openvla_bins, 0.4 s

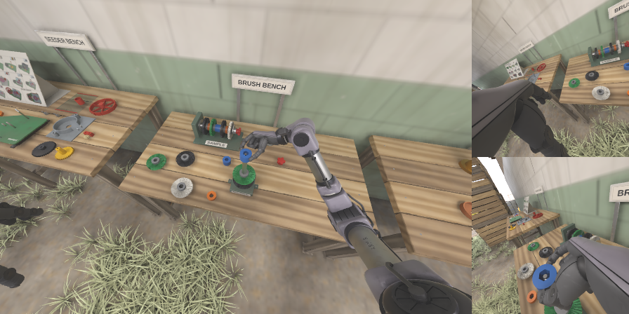R 45 -14 630, -61 75 26, -55 -63 55, 26, tips 15 18 124, 23 73 125, 5 45 63, -12 43 56, -28 40 51. L -383 156 282, 0 57 82, 46 73 -51, 96, tips 15 12 123, 26 -105 124, 5 -106 125, -16 -106 122, -40 -102 103. Base. Head -27 55. Camera 782, 0 -57 -82

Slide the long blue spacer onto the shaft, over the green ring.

128 165 181 128 128 128 28 128 128 128 128 128 128 128 128 128 128 128 128 128 128 128 128 128 128 128 128 128 255 128 128 128 128 128 128 128 128 128 128 128 128 128 128 128 128 128 128 128 128
